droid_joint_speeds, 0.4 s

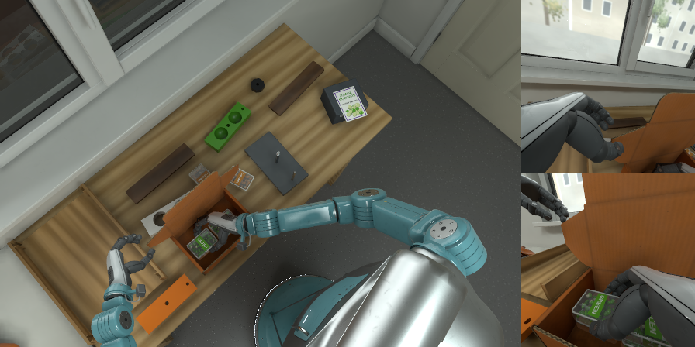R joints 35 11 -63 81 11 -34 83, 482 94 53, 0 69 -72, 100 0 0, 50, tips 15 13 124, 21 78 125, 4 79 125. L joints 35 52 -34 95 80 -38 37, 553 227 209, 7 -76 -64, -100 -9 0, 34, tips 15 -22 124, 21 -71 125, 4 -71 125. Torso joints 360. Base. Camera 257 155 1319, 20 -25 -95, -69 -72 4

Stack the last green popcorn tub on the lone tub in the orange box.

[0.00, 0.00, 0.00, 0.00, 0.00, 0.00, 0.00, 0.48, -0.002, -0.033, 0.003, 0.000, 0.022, 0.003, 0.000, 0.012, 0.002, 0.00, 0.00, 0.00, 0.00, 0.00, 0.00, 0.00, 0.65, 0.000, 0.000, 0.000, 0.000, 0.000, 0.000, 0.000, 0.000, 0.000, 0.000, 0.000, 0.000, 0.000]
